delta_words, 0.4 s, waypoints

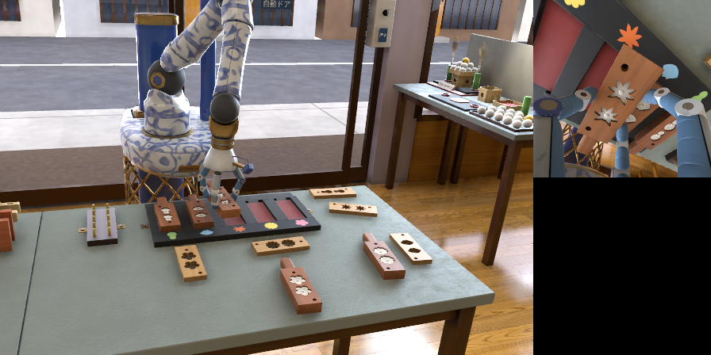R -101 587 1292, -6 100 3, -91 -4 -42, 63, tips 0 -44 147, 32 19 146, -32 19 146. Base. Camera 664, 2 37 93, 100 -5 0

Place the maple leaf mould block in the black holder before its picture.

R right 14 down 16 away 30 cw 7 close 15t500512498i498491499m502491499 B500500500
